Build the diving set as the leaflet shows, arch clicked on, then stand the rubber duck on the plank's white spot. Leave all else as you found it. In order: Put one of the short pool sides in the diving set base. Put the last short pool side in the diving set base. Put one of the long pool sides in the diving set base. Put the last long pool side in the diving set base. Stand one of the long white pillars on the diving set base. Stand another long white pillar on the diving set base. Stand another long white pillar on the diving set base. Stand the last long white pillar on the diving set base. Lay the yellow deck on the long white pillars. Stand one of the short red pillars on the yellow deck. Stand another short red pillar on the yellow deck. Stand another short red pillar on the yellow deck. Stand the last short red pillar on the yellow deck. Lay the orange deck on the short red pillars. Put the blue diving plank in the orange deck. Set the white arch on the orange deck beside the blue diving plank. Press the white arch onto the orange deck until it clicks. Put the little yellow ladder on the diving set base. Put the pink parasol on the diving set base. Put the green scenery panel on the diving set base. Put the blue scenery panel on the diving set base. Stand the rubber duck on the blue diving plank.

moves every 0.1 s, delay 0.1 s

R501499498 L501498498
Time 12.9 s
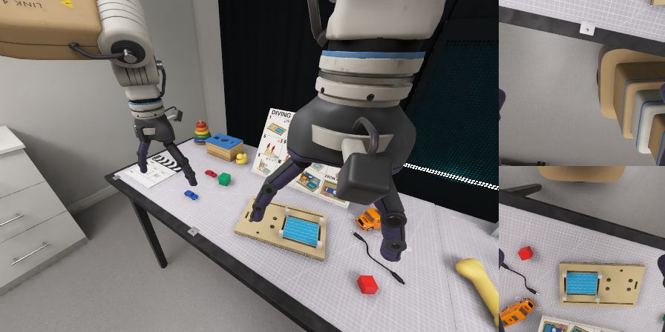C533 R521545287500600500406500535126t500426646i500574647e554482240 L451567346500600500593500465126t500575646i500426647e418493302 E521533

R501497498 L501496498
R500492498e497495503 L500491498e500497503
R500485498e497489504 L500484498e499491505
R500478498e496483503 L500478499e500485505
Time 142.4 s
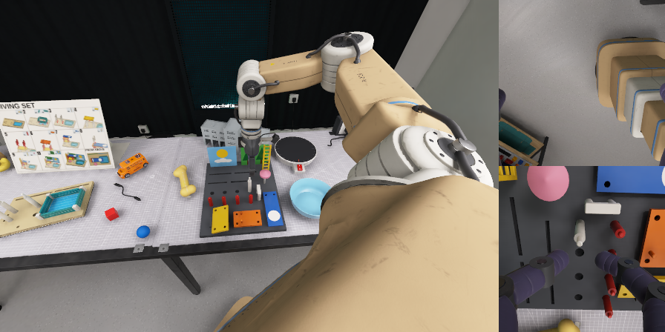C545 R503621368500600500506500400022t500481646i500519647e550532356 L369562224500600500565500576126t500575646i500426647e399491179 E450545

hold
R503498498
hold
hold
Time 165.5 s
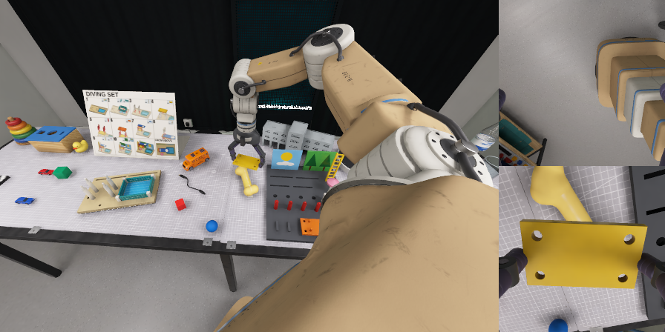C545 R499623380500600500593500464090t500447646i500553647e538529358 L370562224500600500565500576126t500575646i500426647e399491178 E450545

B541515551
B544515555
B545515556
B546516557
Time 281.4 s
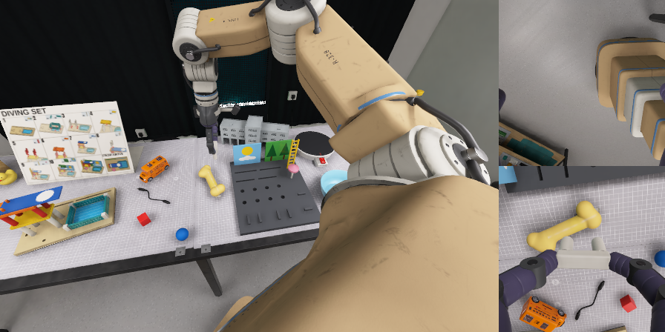C545 R473597371499600500500500400038t500474645i500528646e518514348 L370560224500600500565500576126t500575646i500426647e399490179 E450545

B537533531
B541536534
B542536535
B543538536
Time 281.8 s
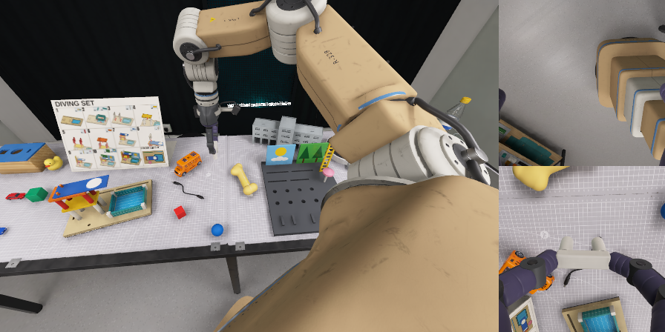C545 R473597371499600500500500400038t500474645i500528646e522514348 L370560224500600500565500576126t500575646i500426647e401489179 E450545

R501499498 B543538536
B544538537
B544538537
B543538536
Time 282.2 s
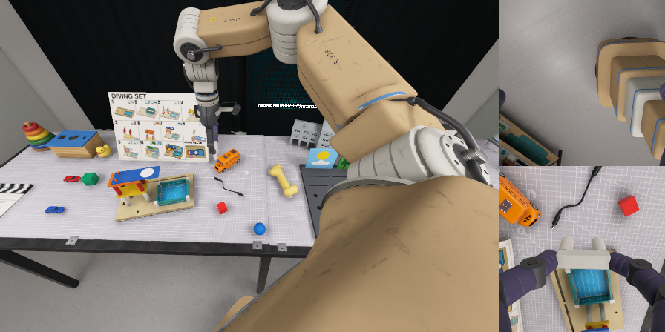C545 R474597371499600500500500400038t500474645i500528646e522514348 L370560224500600500565500576126t500575646i500426647e402489179 E450545

B541536535
B538534533
B536532531
B533528527
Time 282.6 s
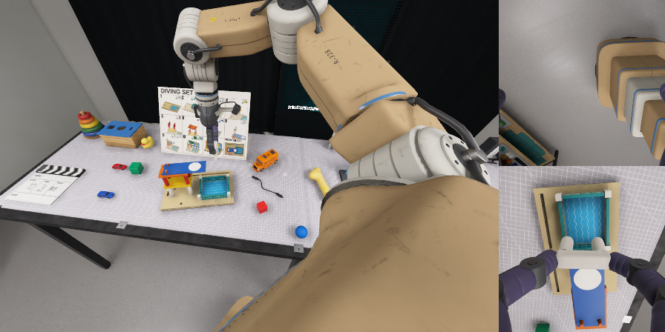C545 R474597371499600500500500400038t500474645i500528646e523514348 L370560224500600500565500576126t500575646i500426647e402489179 E450545

B530525524
B526522521
B521518518
B517515514
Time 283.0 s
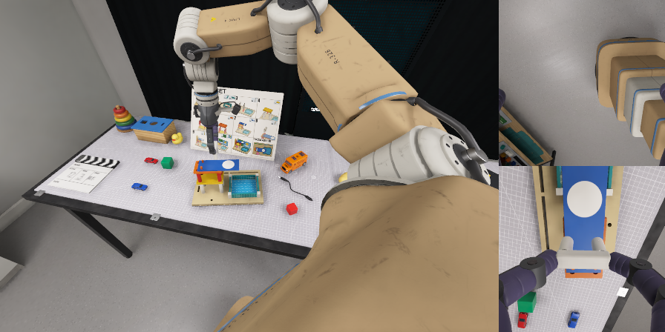C545 R474597371500600500500500400038t500474645i500528646e523514348 L370560224500600500565500576126t500575646i500426647e402489179 E450545

B512510510
B507506506
hold
hold
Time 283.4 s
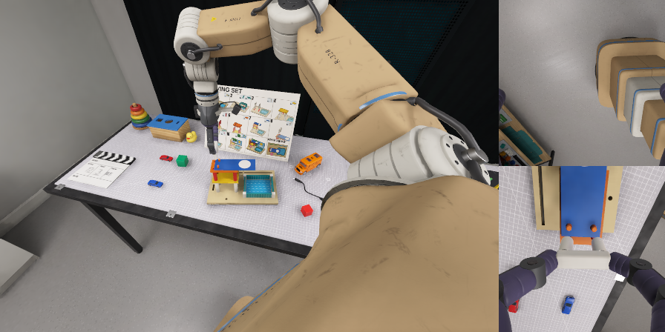C545 R474597371500600500500500400038t500474645i500528646e523514349 L371560224500600500565500576126t500575646i500426647e402489179 E450545

hold
hold
hold
hold
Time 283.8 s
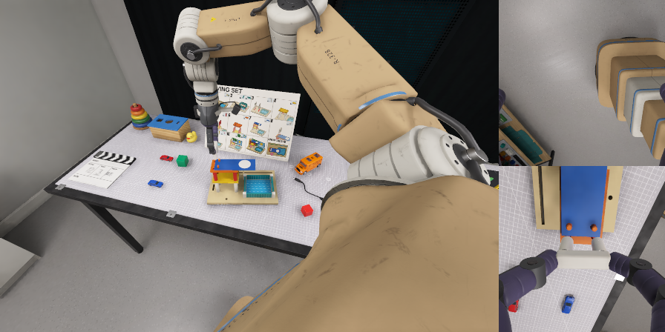C545 R474597371499600500500500400038t500474645i500528646e522514348 L370560224500600500565500576126t500575646i500426647e401489179 E450545

hold
R503507499499501499500
R505515500
R504515500499501499500
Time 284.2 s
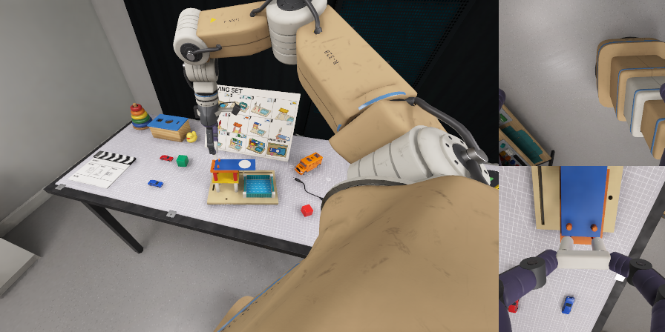C545 R474598371500600499500499400038t500474645i500528646e522515349 L370560224500600500565500576126t500575646i500426647e402489179 E450545

R502510500
R501506499
R501505498
hold
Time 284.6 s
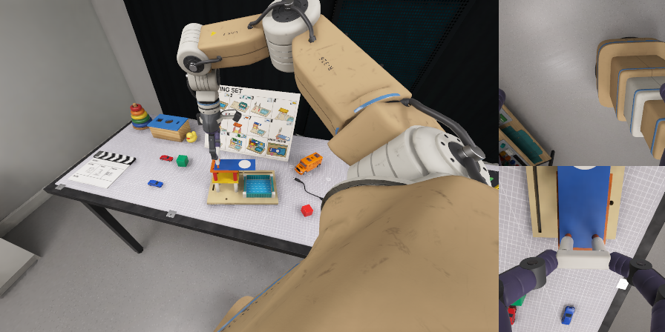C545 R475604372501600498499498400038t500474645i500528646e521518349 L370560224500600500565500576126t500575646i500426647e402489179 E450545

Rt500533486i500451472
hold
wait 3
R500498499
hold
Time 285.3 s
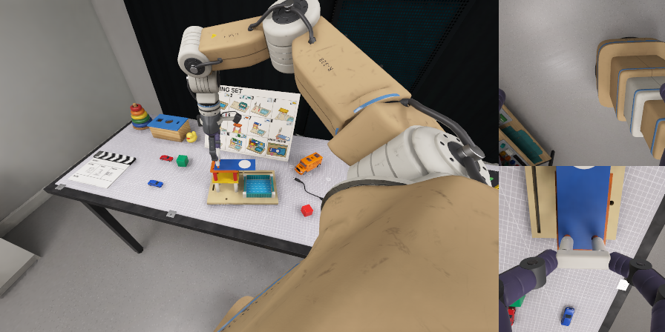C545 R475604371501600498499498400038t500473645i500528646e521519350 L370560224500600500565500576126t500575646i500426647e402489179 E450545

hold
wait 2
R502500499501500500500
R502501499
R501501499
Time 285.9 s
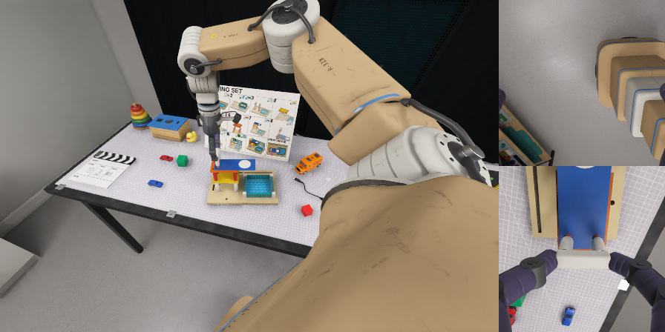C545 R475605372501600499499499400038t500473645i500528646e521519350 L370560224500600500565500576126t500575646i500426647e402489179 E450545

R501502498
R501503498
R501504499
R501504499
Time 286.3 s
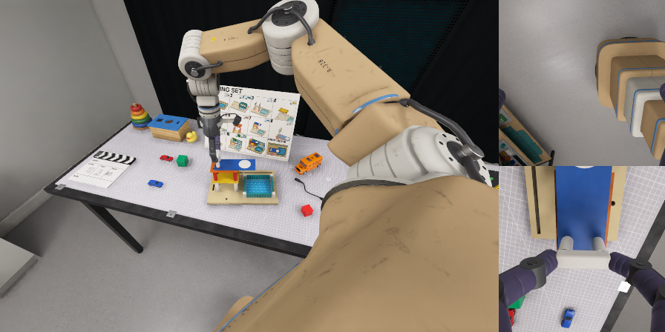C545 R475606371501600499499499400038t500473645i500528646e521519350 L370560224500600500565500576126t500575646i500426647e402489179 E450545

R501503499
hold
hold
Rt500518495i500472490
Rt500501500i500499500
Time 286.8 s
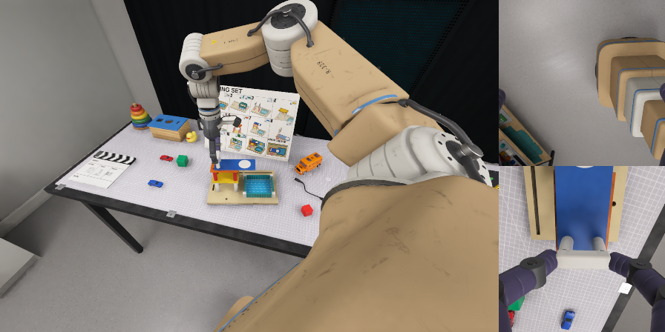C545 R474607371501600499499499400038t500473645i500528646e521520350 L370560224500600500565500576126t500575646i500426647e402489179 E450545

Rt500498500i500502500
Rt500496500i500504500
Rt500494500i500505500
Rt500494500
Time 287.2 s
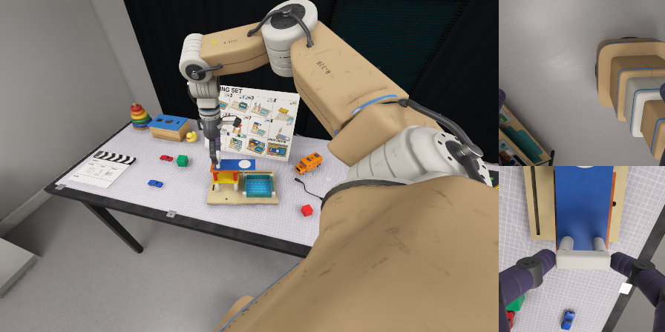C545 R474608371501600499499499400044t500470646i500531646e521520350 L370560224500600500565500576126t500575646i500426647e402489179 E450545

Rt500497500
hold
R501496499
R502491498501500500500
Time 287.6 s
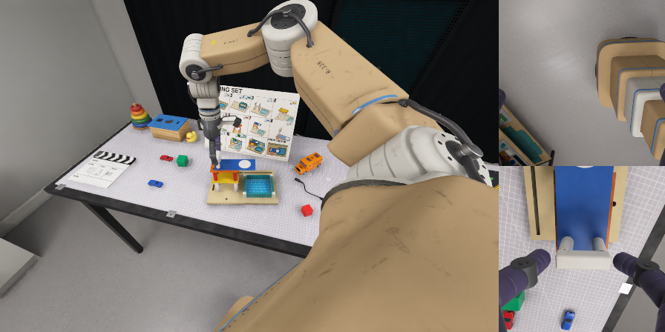C545 R475608371501600499499499400053t500465646i500534646e521520350 L370560224500600500565500576126t500575646i500426647e402489179 E450545

R502487498
R502487498501500501500
R502491498
R502495498
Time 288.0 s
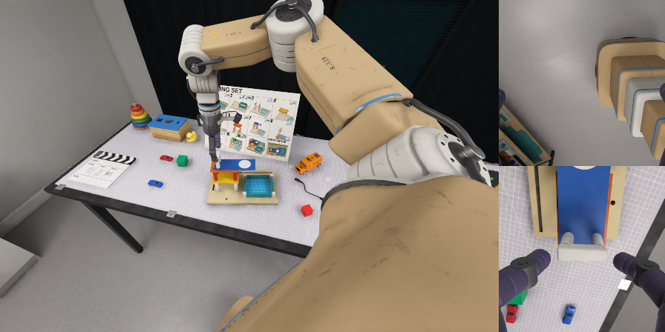C545 R475603371500600501499501400053t500465646i500535646e523518350 L370560224500600500565500576126t500575646i500426647e402489179 E450545

hold
hold
Rt500504500i500495500
hold
Rt500504500
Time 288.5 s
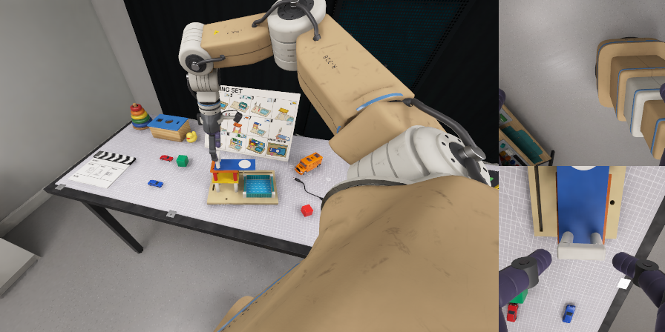C545 R475603371500600500499500400049t500467646i500533646e523518350 L370560224500600500565500576126t500575646i500426647e402489179 E450545

Rt500504500i500495500
Rt500504500
Rt500504500i500495500
Rt500504500i500496500
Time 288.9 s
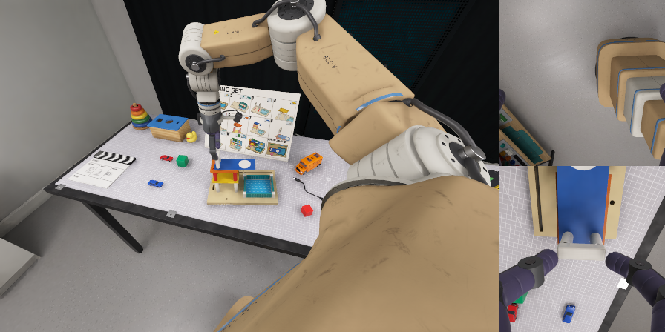C545 R475603371500600500499500400039t500472646i500527646e523518350 L370560224500600500565500576126t500575646i500426647e402489179 E450545

Rt500504500i500496500
R501498499t500504500i500496500
Rt500504500i500496500
Rt500504500i500496500
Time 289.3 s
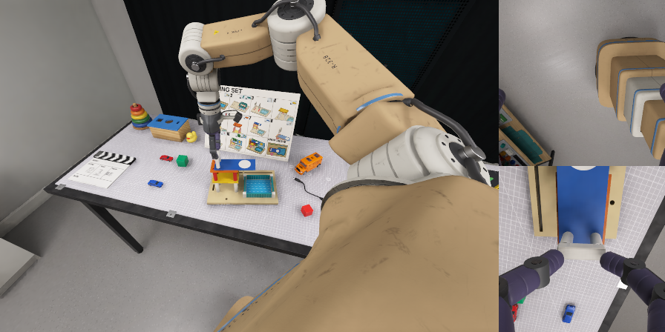C545 R475603371500600500499500400029t500477646i500523646e523518350 L370560224500600500565500576126t500575646i500426647e402489179 E450545

R501499499t500504500i500496500
Rt500504500i500496500
Rt500504500i500496500
Rt500504500i500496500
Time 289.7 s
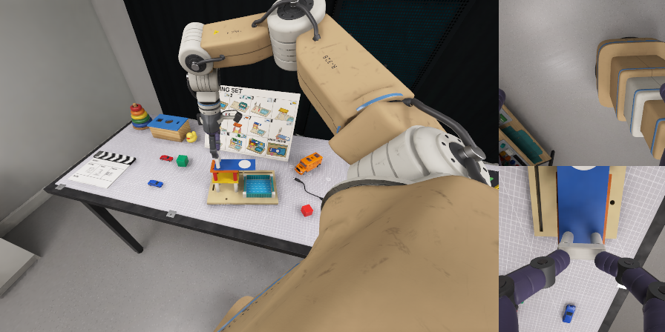C545 R475603371500600500499500400019t500482646i500518646e523518350 L370560224500600500565500576126t500575646i500426647e402489179 E450545

Rt500504500i500496500
Rt500504500i500496500
Rt500504500i500496500
Rt500504500i500496500
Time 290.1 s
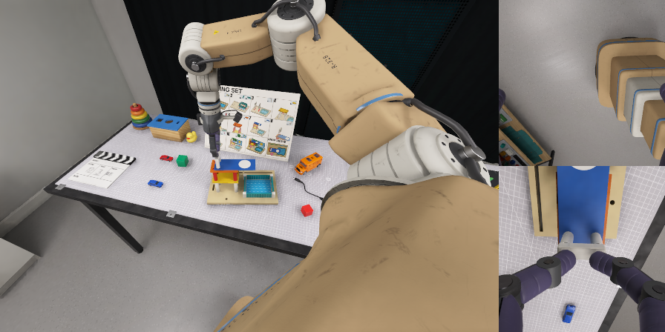C545 R475603371500600500499500400010t500487646i500513646e523518350 L370560224500600500565500576126t500575646i500426647e402489179 E450545

Rt500504500i500496500
Rt500504500i500496500
Rt500504500i500496500
Rt500504500i500496500
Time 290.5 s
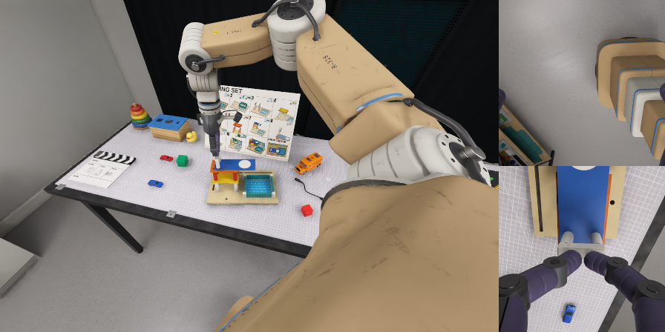C545 R475603371500600500499500400000t500492646i500509646e523518350 L370560224500600500565500576126t500575646i500426647e402489179 E450545

Rt500501500i500498500
Rt500508496i500487494
Rt500512494i500481490
Rt500515492i500478488
Rt500507497i500488495
Rt500501500i500497499
Rt500500499
Ri500497498
R501499499
R501501499
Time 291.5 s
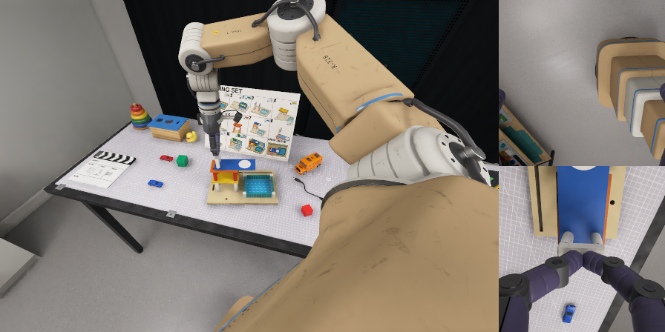C545 R475603371500600500499500400000t500493645i500507646e523518350 L370560224500600500565500576126t500575646i500426647e402489179 E450545

R501502499
R501502499i500497499
R501502499
R501503499t500508497i500489495
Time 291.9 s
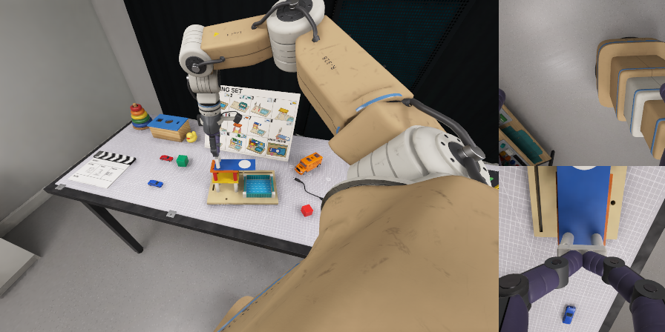C545 R475604371500600500499500400000t500493645i500507646e523518350 L370560224500600500565500576126t500575646i500426647e402489179 E450545

R501505499t500520489i500472483
R502506499t500530480i500459468
R502507499t500530479i500458466
R502508499t500529480
